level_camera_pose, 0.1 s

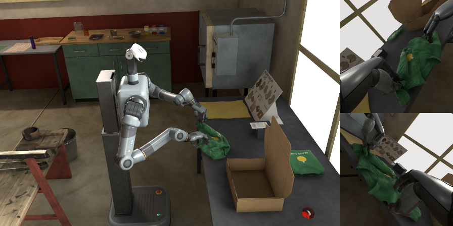R 152 1159 1670, 37 91 17, 82 -41 39, 42, tips 17 18 124, 26 76 124, 6 76 124, -15 76 121. L 173 1124 1894, 9 100 -4, -91 9 41, 0, tips 16 -39 124, 24 -54 126, 6 -55 124, -13 -48 121. Base. Camera 1210, -2 48 87, 100 4 0
R538790667537591517582459539042t500500500i500500500m500500500r500500500 L543781723509600496409509541000t500500500i500500500m500500500r500500500 B500500500

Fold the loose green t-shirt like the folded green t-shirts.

R538794667537591518583459539042m500501501r499500500 Lt507466482i498523489m500509496
